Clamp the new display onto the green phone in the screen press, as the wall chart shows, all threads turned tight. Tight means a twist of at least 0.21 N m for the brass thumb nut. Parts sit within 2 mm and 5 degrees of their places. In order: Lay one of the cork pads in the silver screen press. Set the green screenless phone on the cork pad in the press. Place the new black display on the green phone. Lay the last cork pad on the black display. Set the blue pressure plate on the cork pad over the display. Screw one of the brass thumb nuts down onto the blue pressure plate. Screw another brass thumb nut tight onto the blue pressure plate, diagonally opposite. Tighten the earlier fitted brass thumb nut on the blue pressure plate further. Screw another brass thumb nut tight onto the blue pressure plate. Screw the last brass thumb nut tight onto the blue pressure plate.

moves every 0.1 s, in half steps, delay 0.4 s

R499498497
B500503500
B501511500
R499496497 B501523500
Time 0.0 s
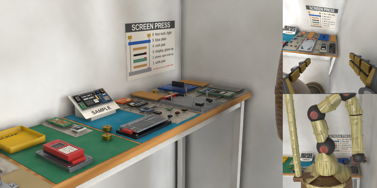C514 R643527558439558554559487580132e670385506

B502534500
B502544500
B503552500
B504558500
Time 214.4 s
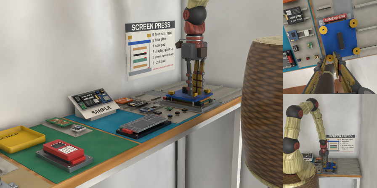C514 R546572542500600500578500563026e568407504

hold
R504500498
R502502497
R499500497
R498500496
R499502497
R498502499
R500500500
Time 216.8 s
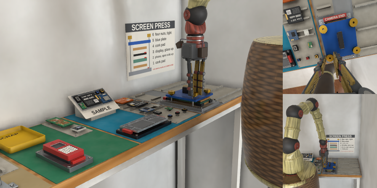C514 R547572541500600500578500562026e567407503

R500502504
R500500504
hold
R504496498
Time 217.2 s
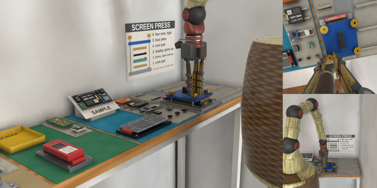C514 R546572541500600500578500563026e567407504

R504498498
R502500497
R501502498
R501504498
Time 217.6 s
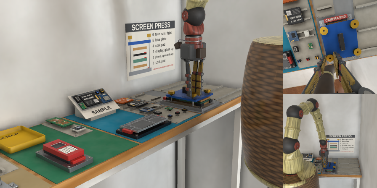C514 R545573542500600500578500563026e567408504

hold
R501504498
hold
R501502498
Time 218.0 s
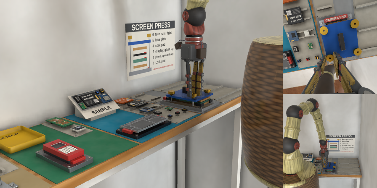C514 R545573542500600500578500563026e567408504

hold
R502500497
R501500498
hold
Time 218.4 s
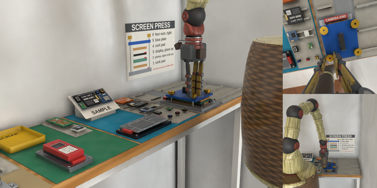C514 R545573542500600500578500563026e567409504

R503500499
R502500497
hold
R500502496
R499500497
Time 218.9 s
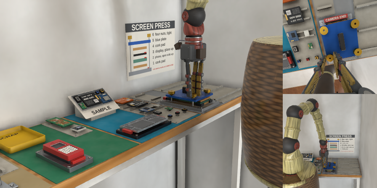C514 R545573542500600500578500563026e567408504

R498500499
hold
R500502500
hold
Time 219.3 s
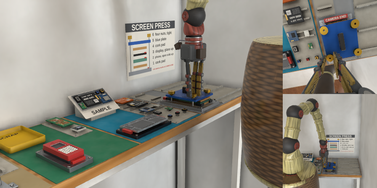C514 R545573542500600500578500563026e567408504

R501500503502500501500
R502500501
R503500502
R504500500
hold
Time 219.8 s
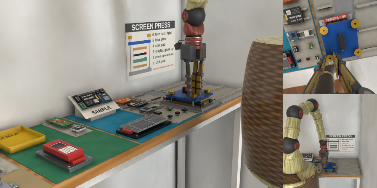C514 R545573542500600500578500563026e567409505

R505500499
hold
R505500496
hold
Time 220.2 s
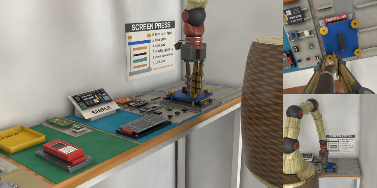C514 R545573542500600500578500563026e567408504

R504500493
R503502495
R501502494
R500502493
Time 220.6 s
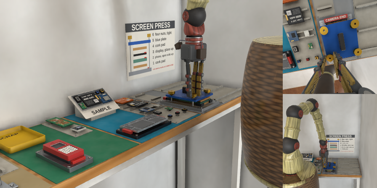C514 R546573542500600501578500563026e567408504

hold
R499502495
R496502495
R495502497
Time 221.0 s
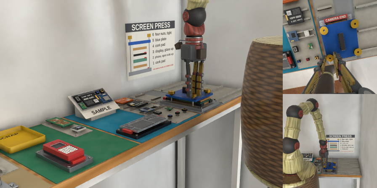C514 R545573542500600501578500563026e567408504

hold
R499496497500500500500
hold
hold
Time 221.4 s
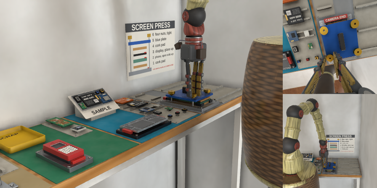C514 R545573542500600501578499563026e567408504

hold
hold
R502496497
hold
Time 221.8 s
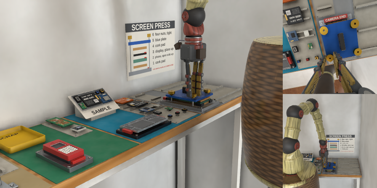C514 R545573542501600500578499563026e566408504

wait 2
R499496497500494500510
R499498497500482500509
R499498497500444500500
R499498497500408500500
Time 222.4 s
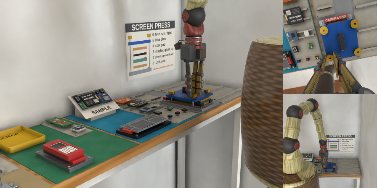C514 R545573542500600501578499563026e567408504

R499498497500386500500
R501496498500380500500
R501496498500380500500
R501494498500382500500
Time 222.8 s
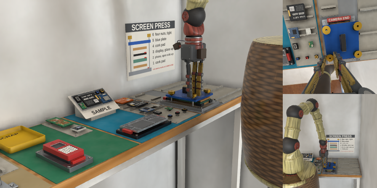C514 R546573542500600501567499575026e567408504

R501496498500382500500
R501496498500382500500
R501496498499380497500
R501496498499380497500
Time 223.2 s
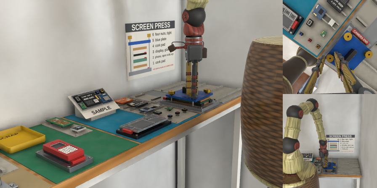C514 R545573542500600501491499600035e567408504

R501496498500382500500
R502498497500382500500
R501496498500382500500
R501496498498382499500
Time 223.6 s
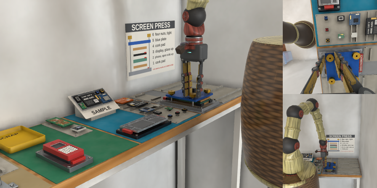C514 R546573542500600501420500560035e567408504

R501496498498382499500
R501498498500380500500
R499496497500380500500
R499496497501382498500
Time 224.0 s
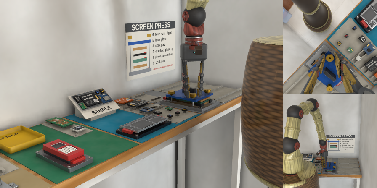C514 R546573542500600501402500481035e566408504

R501496498501382498500
R502498497500382500500
R501498498498382499500
R501496498500382500500
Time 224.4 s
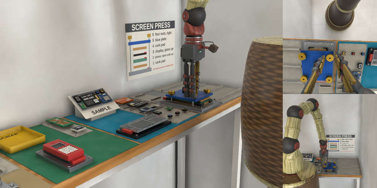C514 R546573542500600500448500414035e567408505

R499496497500382500500
R500496496500382500487
R499498497501384498500
R501498498501392498500
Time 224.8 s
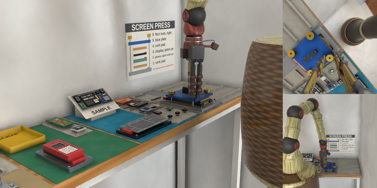C514 R546573542500600500528500404035e566408505

R501498498500418500500
R501496498500454500500
R499496497500520500500
R499496497500578500500
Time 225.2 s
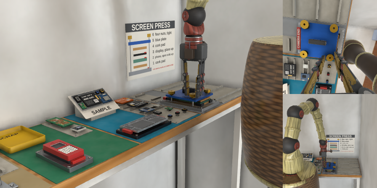C514 R545573542500600501590500456035e566407505

R499496497502610501494
R501496498502618501500
R501496498501618503500
R501496498501618503500
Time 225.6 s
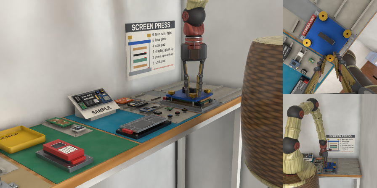C514 R545573542501600501599500486026e566408505

R501496498502616501500
R499496497502616501500
R499496497502616501500
R499496497502618501500
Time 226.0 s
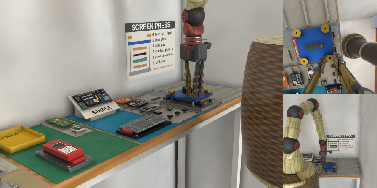C514 R545573542501600501559500419026e566408505

R501496498502618501500
R501496498502616501500
R499496497502616501500
R499496497502616501500
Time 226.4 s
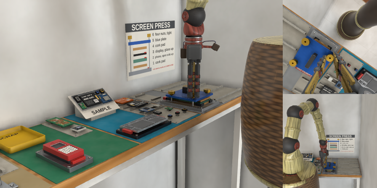C514 R546573542500600500481501402026e566408505

R500496496502618501500
R499496497502618501500
R499496497502616501500
R499496497502616501500
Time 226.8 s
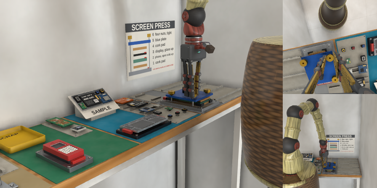C514 R546573542500600500415501447026e566408505

R499496497502618501500
R499496497502618501500
R499496497502616501500
R499496497502616501500
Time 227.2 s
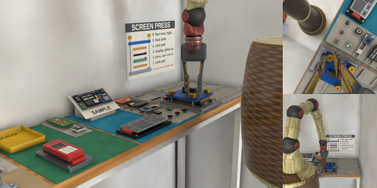C514 R546573542501600501403500526026e566408504

R499496497502618501500
R499496497503618502500
R499496497503616502500
R499496497502612501510
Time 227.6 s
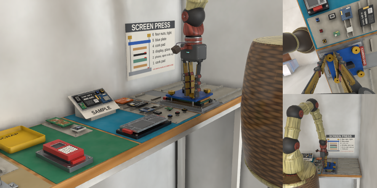C514 R546573542501600500453500588026e566408504

R499496497502594501509
R499496497502570501500
R500496496502540501500
hold
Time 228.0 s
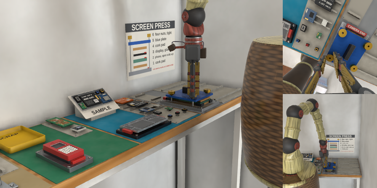C514 R545573542500600500533499594026e567409504

hold
hold
hold
R501498498
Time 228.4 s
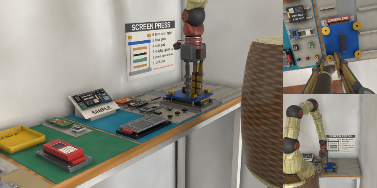C514 R545573542500600501575499566035e567408504

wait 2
R501496498
R501496498500492500500
R501496498500454500500
R501496498500412500500
R502496497500388500500
R502496497499382497500
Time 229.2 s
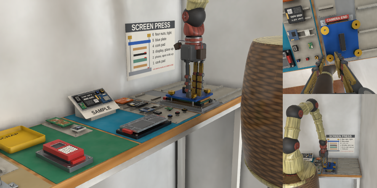C514 R545573542500600501576499565035e567409504

R502496497499382497500
R499496497500382500500
R502498497500382500500
R502498497500382500500
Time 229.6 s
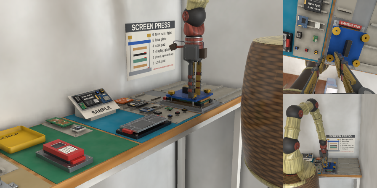C514 R545573542500600501535499594035e567408504

R501496498498382499500
R501496498498382499500
R500496500500382500500
R501496498500382500500
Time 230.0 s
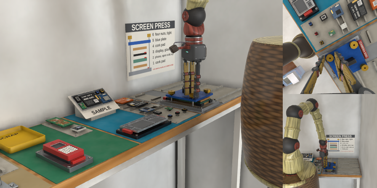C514 R545573542500600501454499589035e567408504

R501496498501382498500
R501496498501382498500
R499496497500384500500
R500496500498384499500
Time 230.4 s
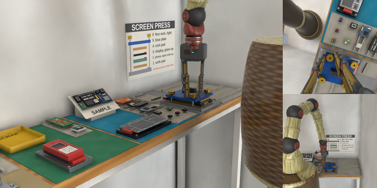C514 R546573542500600501403500526035e567408504

R501496498498382499500
R501498498500382500500
R499498497500382500500
R499496497501382498500
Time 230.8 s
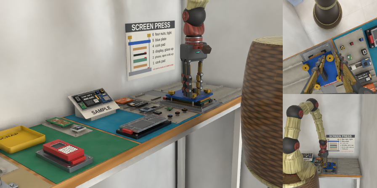C514 R546573542500600501416501446035e567408504

R499496497501382498500
R502496497500382500500
R502498497498382499500
R501496498500382500500
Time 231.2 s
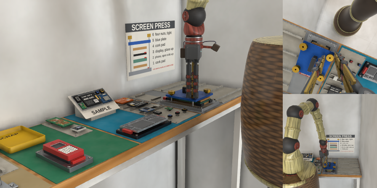C514 R546573542500600500482500402035e567408505

R499498497500382500500
R501496498500384500487
R501496498500386500500
R501496498500392500500
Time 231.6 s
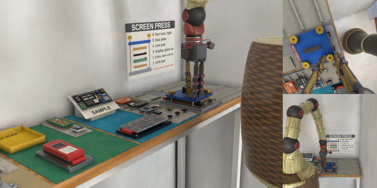C514 R545573542500600501561500421035e566408505

R500498496501418498500
R500498496501454498500
R499496497500518500500
R499496497499578502500
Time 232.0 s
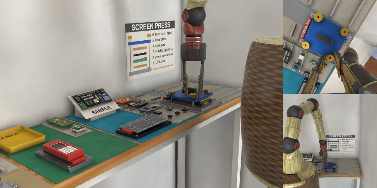C514 R545573542500600501600500490035e566408505

R499496497499610502494
R499496497502618501500
R499498497502616501500
R499498497502616501500
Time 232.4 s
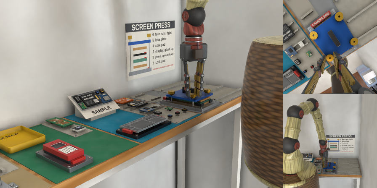C514 R545573542501600501597499522026e566408505

R501498498501616503500
R501498498501616503500
R501498498502618501500
R501498498502616501500
